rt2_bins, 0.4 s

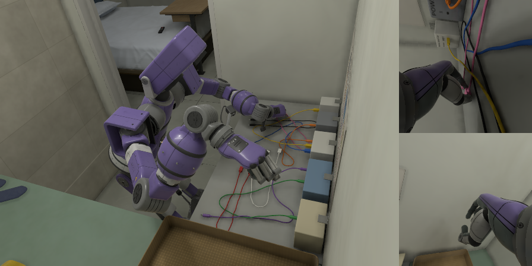R 607 -368 447, 46 -6 -89, 78 -45 43, 10, tips 17 29 107, 18 65 108, 7 43 74, -10 41 66. L 449 476 12, -31 70 -64, -90 -44 -5, 7, tips 14 -30 125, 16 -61 126, 6 -44 74, -10 -40 66. Base. Camera 724 -865 1015, -39 68 -62, 91 38 -15

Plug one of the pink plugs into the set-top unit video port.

0 128 128 128 128 128 128 228 128 128 128 128 128 128 128 128 128 128 128 128 128 128 133 128 128 128 255 128 128 128 128 127 128 128 128 125 128 128 125 128 128 128
